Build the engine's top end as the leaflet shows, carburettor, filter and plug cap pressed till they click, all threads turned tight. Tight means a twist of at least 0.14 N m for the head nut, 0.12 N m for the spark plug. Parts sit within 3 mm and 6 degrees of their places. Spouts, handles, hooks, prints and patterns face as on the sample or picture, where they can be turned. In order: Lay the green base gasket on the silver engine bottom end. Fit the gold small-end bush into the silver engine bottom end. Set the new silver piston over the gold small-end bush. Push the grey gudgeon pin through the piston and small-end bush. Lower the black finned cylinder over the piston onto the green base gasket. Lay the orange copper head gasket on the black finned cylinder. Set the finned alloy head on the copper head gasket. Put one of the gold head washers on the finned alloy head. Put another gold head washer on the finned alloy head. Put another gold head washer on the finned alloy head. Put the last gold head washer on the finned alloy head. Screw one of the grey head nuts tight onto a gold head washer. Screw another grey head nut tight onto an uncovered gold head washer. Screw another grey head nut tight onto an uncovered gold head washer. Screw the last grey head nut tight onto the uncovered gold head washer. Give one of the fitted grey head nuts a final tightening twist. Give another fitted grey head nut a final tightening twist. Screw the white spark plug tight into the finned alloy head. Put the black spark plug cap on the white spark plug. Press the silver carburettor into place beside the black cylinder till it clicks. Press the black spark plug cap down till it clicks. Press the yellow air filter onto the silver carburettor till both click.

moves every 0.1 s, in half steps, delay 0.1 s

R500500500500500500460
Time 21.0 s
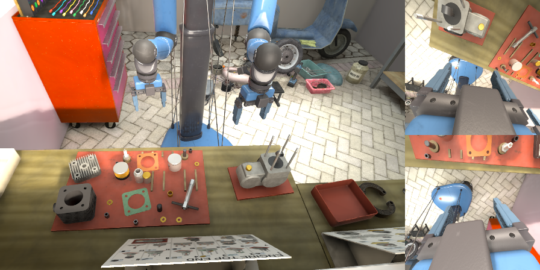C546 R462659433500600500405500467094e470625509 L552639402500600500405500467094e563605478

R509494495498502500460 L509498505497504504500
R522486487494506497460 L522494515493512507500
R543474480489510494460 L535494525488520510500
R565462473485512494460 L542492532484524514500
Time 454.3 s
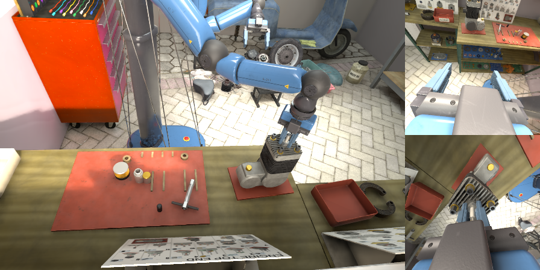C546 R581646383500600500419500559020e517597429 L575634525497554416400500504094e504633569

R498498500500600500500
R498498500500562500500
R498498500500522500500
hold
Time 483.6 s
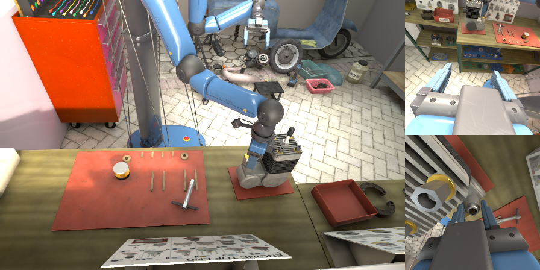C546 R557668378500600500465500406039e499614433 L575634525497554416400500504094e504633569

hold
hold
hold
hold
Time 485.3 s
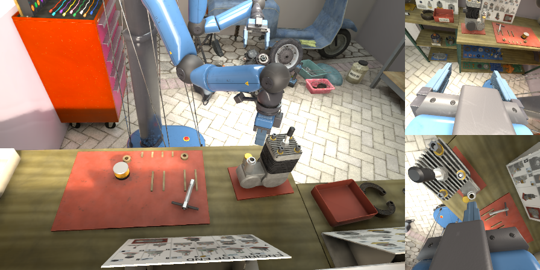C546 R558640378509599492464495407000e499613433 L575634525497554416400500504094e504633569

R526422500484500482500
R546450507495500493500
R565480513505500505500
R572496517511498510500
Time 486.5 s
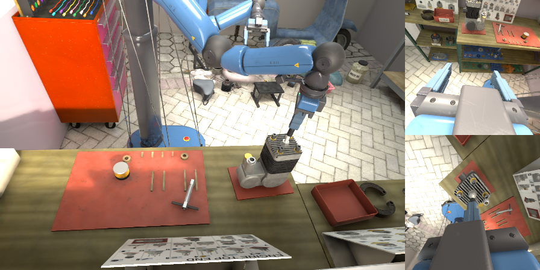C546 R582627383500600500465500406000e519593427 L575634525497554416400500504094e504633569

hold
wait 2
R498506500
R498510500
R500512500
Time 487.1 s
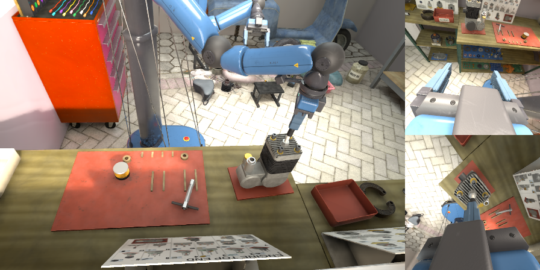C546 R581628383500600500465500406000e519593427 L575634525497554416400500504094e504633569

R500518500
R500522500
R500528500
R500534500
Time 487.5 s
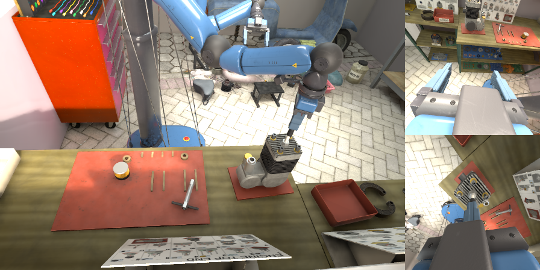C546 R581628383501600499465499406000e519593427 L575633526497554416400500504094e504632569

R500540500
R500544498
R500548498
R500550498
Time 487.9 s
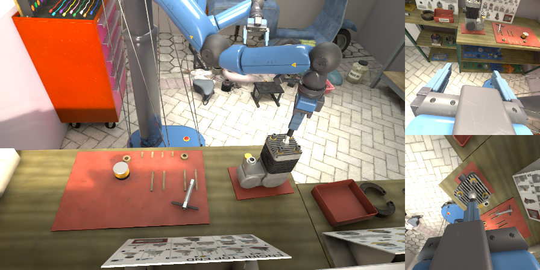C546 R581628383502600498465499406000e519593428 L574633526497554416400500504094e504632569

hold
hold
R500538498
R500530498
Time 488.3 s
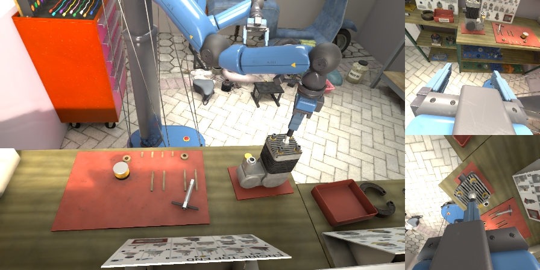C546 R581628383502600498465499406000e519593428 L574633526497554416400500504094e504633569

R500518498
R500506500
R500500500
R500494500
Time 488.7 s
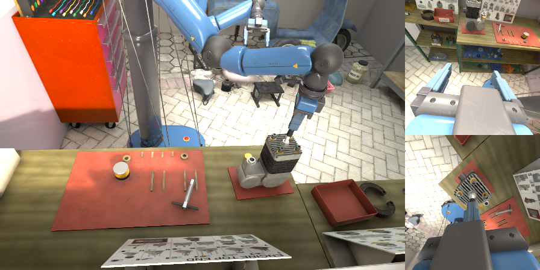C546 R581628383500600500465500406000e519593427 L575634525497554416400500504094e504633569

hold
R500494502500500500526
hold
R500500500
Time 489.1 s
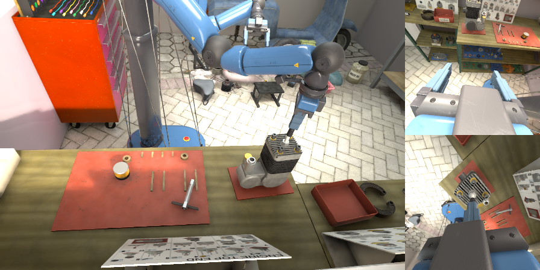C546 R581627383500600500465500406000e519593427 L575633525497554416400500504094e504633569

hold
hold
hold
R500502500
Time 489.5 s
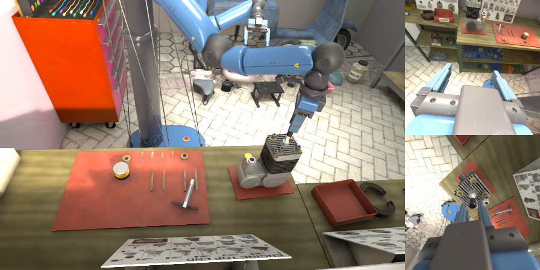C546 R581627383500600500465500406026e519593427 L575633525497554416400500504094e504633569

R500510500
R500520500
R500524500
R500520500
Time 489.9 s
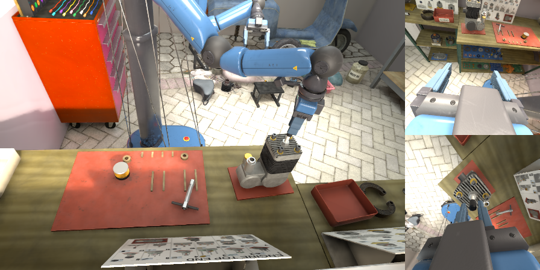C546 R581631383500600500465500406026e519593428 L575633525497554416400500504094e504633569

R500512500
hold
hold
R498500502500500500474
hold
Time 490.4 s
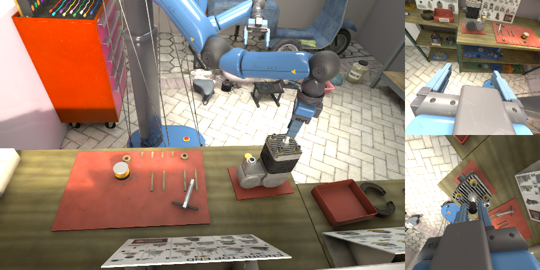C546 R582633383500600500465500406026e519594428 L575633525497554416400500504094e504633569

hold
hold
hold
hold
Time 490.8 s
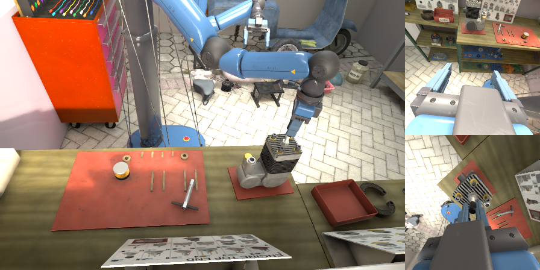C546 R581633383500600500465500406016e518594428 L575634525497554416400500504094e504633569

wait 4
R500498502
hold
hold
R500496502
R500494502
R500492502
hold
hold
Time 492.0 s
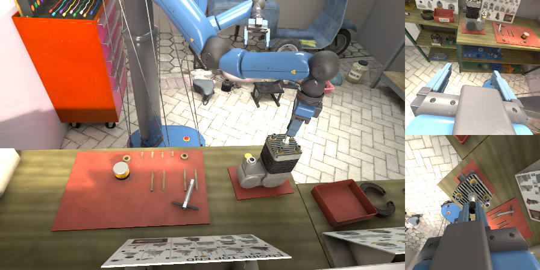C546 R581633383500600500465500406016e518595428 L575634525497554416400500504094e504633569

R500496502
R500498502500500500513
hold
hold
hold
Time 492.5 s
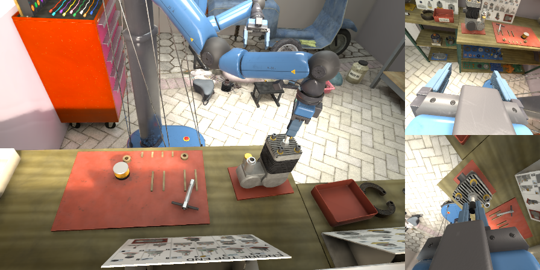C546 R581633383500600500465500406016e518594428 L575633525497554416400500504094e504633569

hold
hold
hold
hold
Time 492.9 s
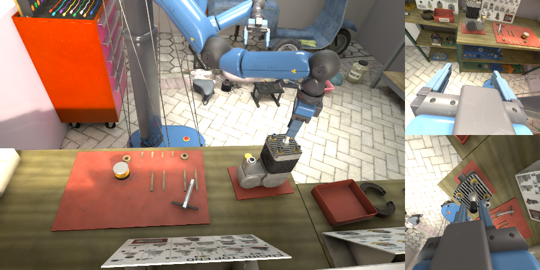C546 R581632383500600500465500406029e519594428 L575634525497554416400500504094e504633569

hold
R500490500
R500478500
R500468500497500495500
R500462498492500489500
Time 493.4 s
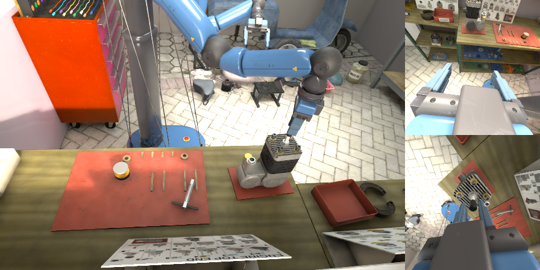C546 R582629383501600500465500406029e519594428 L575634525497554416400500504094e504633569

R491460491488500484500
R478466485486498482500
R455482475486498484500
R436500468489498490539
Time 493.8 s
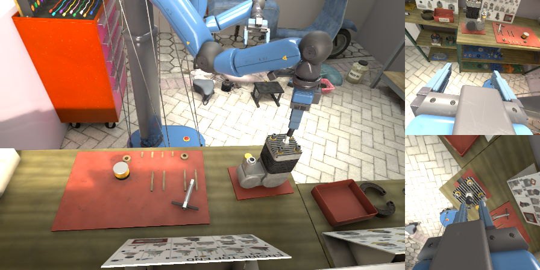C546 R578622380513599490465495406029e515599429 L575634525497554416400500504094e504633569

R422516464491498495500
R414524465490498497500
R408530468492498499500
R405534472495498503500
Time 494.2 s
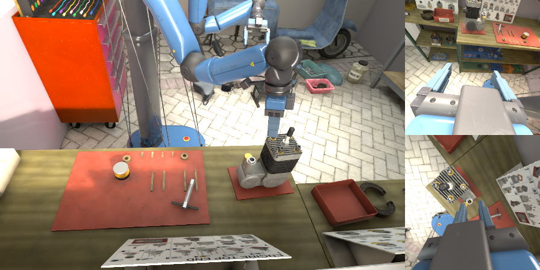C546 R560625373518597483466490406033e503609430 L575634525497554416400500504094e504633569

R403536474497498506500
R402536476497498506500
R402536482499498506500
R401538486501498506500
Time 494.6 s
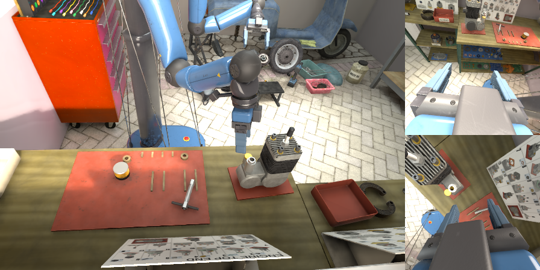C546 R539634367515597481468487406068e490617432 L575634525497554416400500504094e504633569

R400538490503498508500
R398540491503498510500
R400540496503498508500
R401540500503498507500
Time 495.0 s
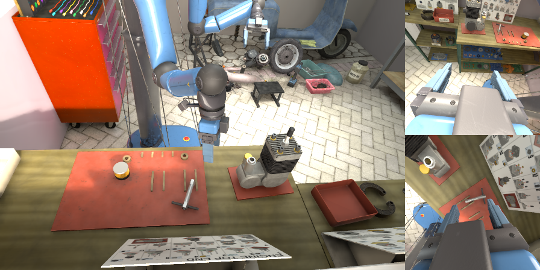C546 R516642365510598483471487405068e478623435 L575634525497554416400500504094e504633569

R401542502505498509500
R400542506507496509500
R402544510509496507500
R403544514509498507500
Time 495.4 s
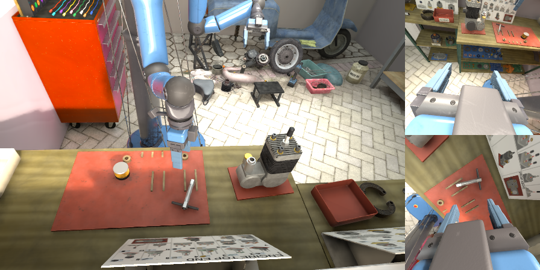C546 R494652365505599488474490404068e469627441 L575634525497554416400500504094e504633569

R404544518511498506500
R406546521511496506500
R408546523510496503500
R409546525510496503500
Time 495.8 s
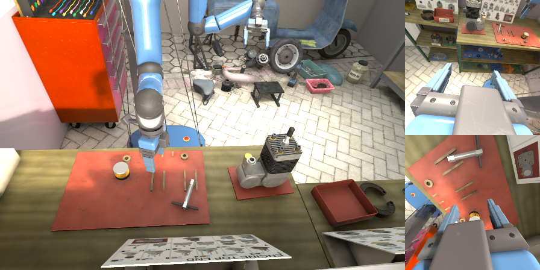C546 R472662369501600496477497403068e462629446 L575634525497554416400500504094e504633569

R415544526
R421542527502498502500
R430538524500496500500
R440534522
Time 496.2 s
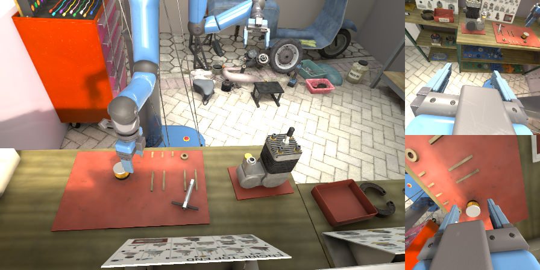C546 R454672375501600500479500402068e458631452 L575634525497554416400500504094e504633569

R448532521500498502500
R455528518
R465522515
R476520513500498500500
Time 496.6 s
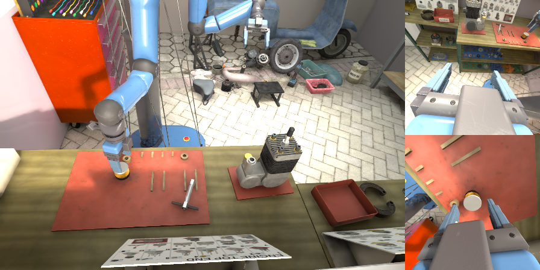C546 R443679379500600500481500402068e456631457 L575634525497554416400500504094e504633569

R487518506
R496514501
R500508500
hold
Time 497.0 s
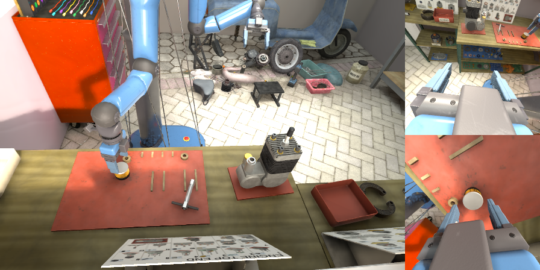C546 R440683381501600500482500402068e456632459 L575634525497554416400500504094e504633569

hold
hold
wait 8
R498512500
R498524498502502502500
